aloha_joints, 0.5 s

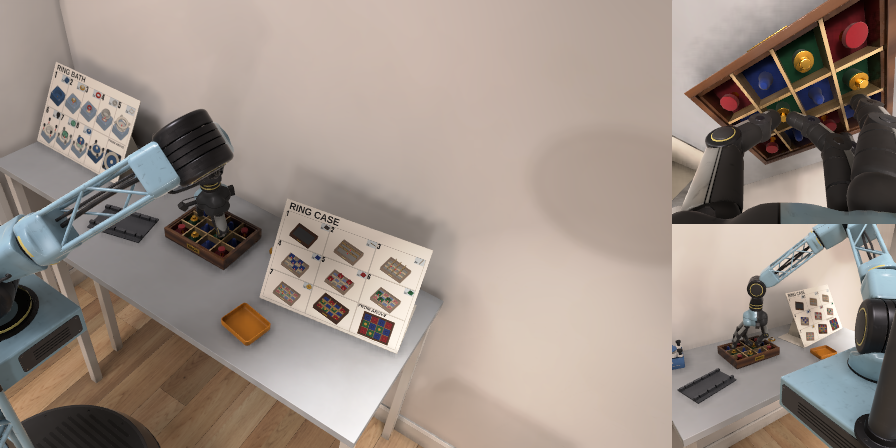R joints 44 55 57 113 -71 47 -7, 697 -29 858, 12 -1 -99, 49 87 5, 6, tips 0 -16 175, 30 95 176, 0 13 177, -30 95 176. Torso joints 508. Camera -209 -905 1987, 67 35 -65, 54 -83 11
[0.775, 0.967, 0.988, 1.970, -1.245, 0.812, -0.127, 0.04, 0.000, -0.016, 0.175, 0.030, 0.095, 0.176, 0.000, 0.013, 0.177, -0.030, 0.095, 0.176, 0.508]

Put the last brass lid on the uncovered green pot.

[0.794, 1.033, 1.023, 1.884, -1.107, 0.900, -0.278, 0.00, 0.000, -0.009, 0.172, 0.030, 0.095, 0.176, 0.000, 0.001, 0.172, -0.030, 0.094, 0.176, 0.508]
